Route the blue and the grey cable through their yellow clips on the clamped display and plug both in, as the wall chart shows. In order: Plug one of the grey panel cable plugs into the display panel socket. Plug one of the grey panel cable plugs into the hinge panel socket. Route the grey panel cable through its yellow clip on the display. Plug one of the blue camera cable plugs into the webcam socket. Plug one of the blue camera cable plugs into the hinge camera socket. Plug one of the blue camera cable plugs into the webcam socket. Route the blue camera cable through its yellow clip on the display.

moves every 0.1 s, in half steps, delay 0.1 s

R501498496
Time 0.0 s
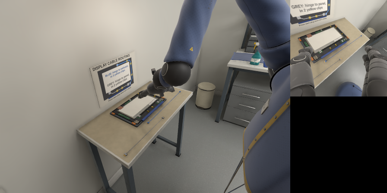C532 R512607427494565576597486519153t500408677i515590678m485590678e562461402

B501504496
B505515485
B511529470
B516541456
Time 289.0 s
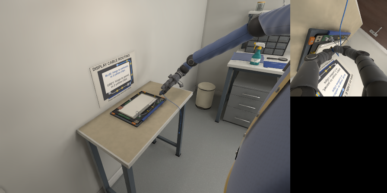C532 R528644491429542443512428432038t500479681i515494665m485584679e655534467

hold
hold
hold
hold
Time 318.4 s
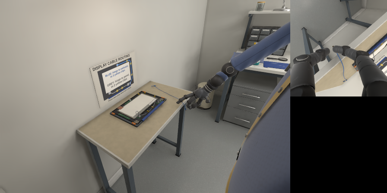C532 R573666474442581513420448471054t500462677i515493663m485584679e701523446

R488500493510532485500
R490500494511532483500
R488500493509532482500e458520526
R488500493508530484500
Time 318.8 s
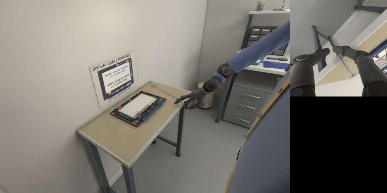C532 R571667473459585533409460490054t500462677i515493663m485584679e695527450

R491498496507520488500
hold
R499498497503502499500
R500498496
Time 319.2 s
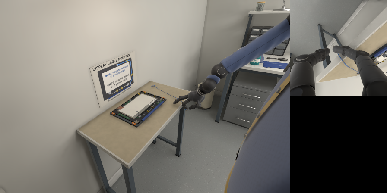C532 R570667474467586539406465497054t500462677i515493663m485584679e691529452

R500496496500500500500
R499496497
hold
Rt500506500i500508507m500506499
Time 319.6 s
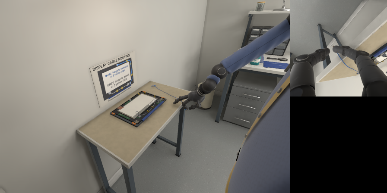C532 R570667473467586539406465497054t500462677i515493663m485584679e690529452

Ri500510508m500512496
Rm500512496
Ri500508506m500511495
Ri500506506m500509497
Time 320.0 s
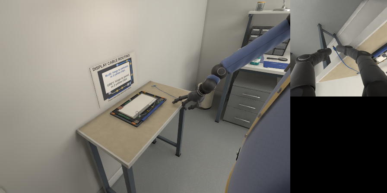C532 R570667473467586539406465497059t500467677i515502671m485595675e690529452

Ri500506505m500507497
hold
hold
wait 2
R499502502
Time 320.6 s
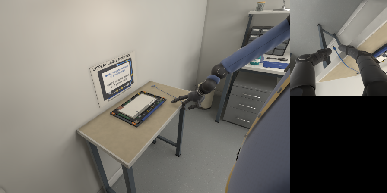C532 R570667473467586539406465497066t500467677i515508676m485603672e690529452

R498508506501500498500
R497512507501502496500
R496512509
R499510508499502497500
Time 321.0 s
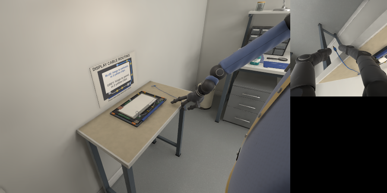C532 R570669475468586540406466498066t500467677i515508676m485603672e689530453

R500506506499500497500
R498504506
R498504506
R500502506
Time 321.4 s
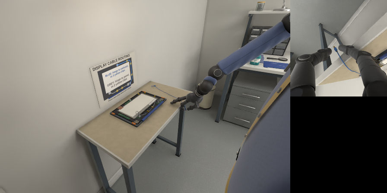C532 R569671477469587539405467498066t500467677i515508676m485603672e687531454

R502500505
R501498503i500501501
R500498500
Ri500502502
